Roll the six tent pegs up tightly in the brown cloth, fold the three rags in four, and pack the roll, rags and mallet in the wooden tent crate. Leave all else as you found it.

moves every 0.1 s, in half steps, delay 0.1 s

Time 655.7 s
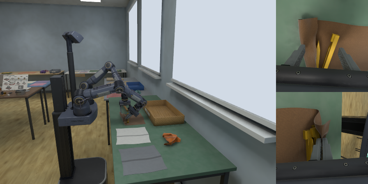C514 R471663626430570486431428488002e460576597 L467659661502600501598498518077e425543695

L482498497501500496508
L486502497
L488508498500500498500
L492508499
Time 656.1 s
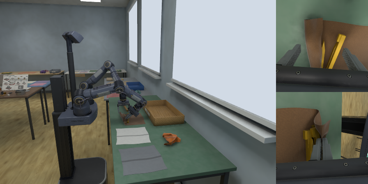C514 R471663626430570486431428488002e460576597 L464660661504600501598496518098e424541694

hold
hold
hold
hold
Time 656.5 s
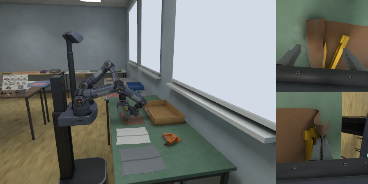C514 R471663626430570486431428488002e460576597 L463661661505600501598495518098e424541693

L498508500
L498516500
L498520502
L500520500500500498500
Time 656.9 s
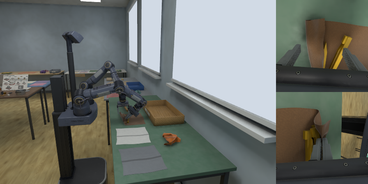C514 R471663626430570486431428488002e460576597 L463663661504600501598496518098e425542693

L498520500
L498518500
L498524502
R498500500 L496530501
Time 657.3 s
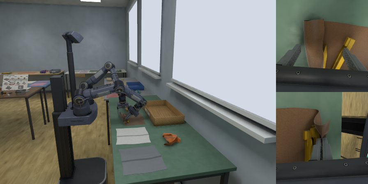C514 R471663626430570486431428488002e460576597 L464666660507600501598493518098e426544691

L491530502
hold
hold
hold
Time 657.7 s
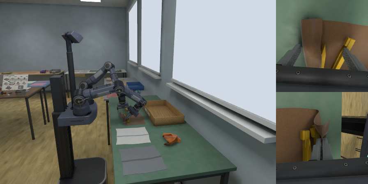C514 R470663626430570486431428488002e460577597 L465666660511599501598489519098e426543689

hold
hold
L487528504501500514497
hold
